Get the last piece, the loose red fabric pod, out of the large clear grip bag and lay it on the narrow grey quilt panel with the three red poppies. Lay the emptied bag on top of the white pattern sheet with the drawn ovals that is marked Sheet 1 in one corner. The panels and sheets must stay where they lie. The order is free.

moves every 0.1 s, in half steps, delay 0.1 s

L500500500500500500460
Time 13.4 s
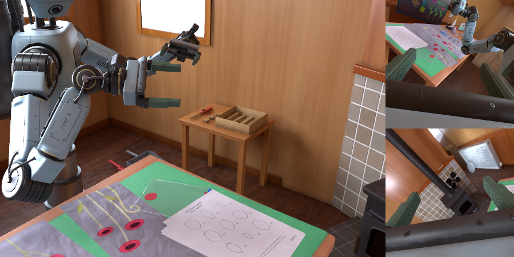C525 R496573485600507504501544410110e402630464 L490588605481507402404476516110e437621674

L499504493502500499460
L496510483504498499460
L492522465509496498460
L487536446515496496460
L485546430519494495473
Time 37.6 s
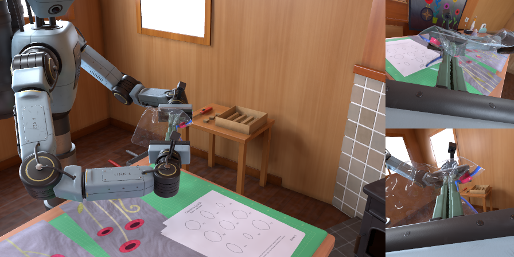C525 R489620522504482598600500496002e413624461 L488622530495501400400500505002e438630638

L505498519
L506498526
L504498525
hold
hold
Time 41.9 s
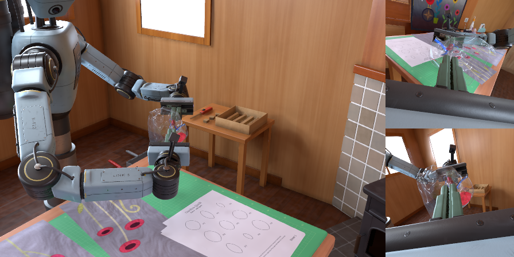C525 R488621520504483598600500496002e412623461 L489622546495500400400500505002e437629653

R465512459494502505500 L471510461504504505500
R460514450493504508500 L464512455504504505500
R457514447493504508500 L462514453505504506500
R454516447493504508500 L459514449503504507500
R453516445493504508500 L459514446503506507500
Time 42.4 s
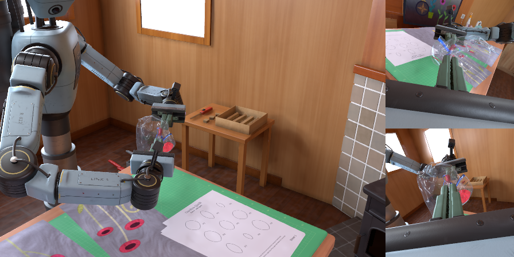C525 R478624509509489599599506492002e402616454 L480625535492503400400494508002e437630648

R453516445493504508500 L459516446505506506500
R454516447493504508500 L461514449505504506500
R456514448493504508500 L461514452505504506500
R456514448493504508500 L461514452506504508500
R454516447492504509500 L460514447506504508500e509486470
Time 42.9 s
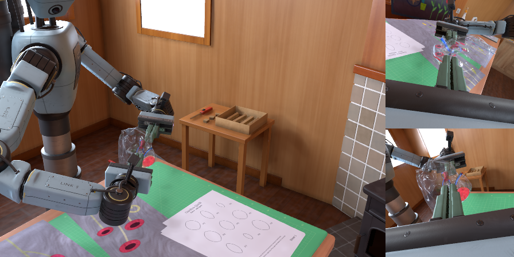C525 R466628495513497599598512487002e389609450 L469629520487507401402488512002e437630640

R452518446492504509500 L459516446505504506500e509486467
R454516447493504508500 L459516449505504506500e501494463
R457514450493504508500 L460516450505504506500e497496461
R458514451493506508500e463510512 L461514449505504506500
R458516451493506508500e464514513 L463514451505504506500
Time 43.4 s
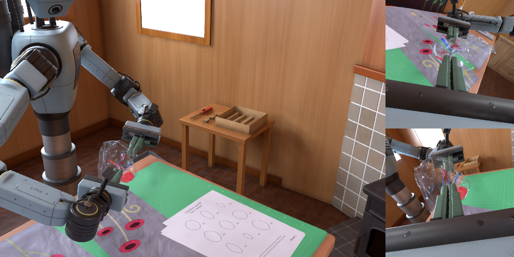C525 R454632481518505598596519482002e378605450 L458633506482511402403481516002e438628630

R459516453495504509500 L464512455505504506500
R462514456495504509500e481500505 L469514461505504506500
R472510466496504508500e488510507 L478512476503502507500
R483508475499502508500e497510505 L488508492503500507500
R492508483502500509500 L498506504503500507500e509492508
